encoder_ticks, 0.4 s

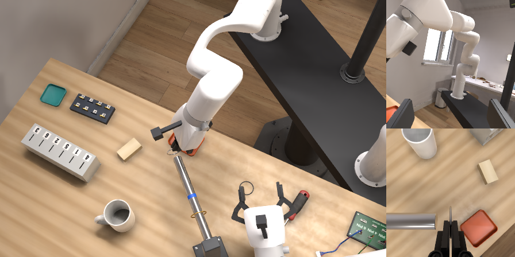R joints 63 26 -31 86 -5 54 48, 605 37 209, 41 -6 -91, -15 -99 0, 2. L joints 110 -62 -115 105 37 98 -106, 479 263 215, -38 -89 26, -88 43 20, 89. Camera 759 537 1426, -16 -39 -91, -87 48 -5
2767,2342,1699,3032,1992,2657,2594,2,3294,1338,737,3241,2465,3166,841,89

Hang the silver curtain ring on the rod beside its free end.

2764,2362,1705,3004,1999,2667,2598,0,3295,1338,737,3241,2465,3166,841,89
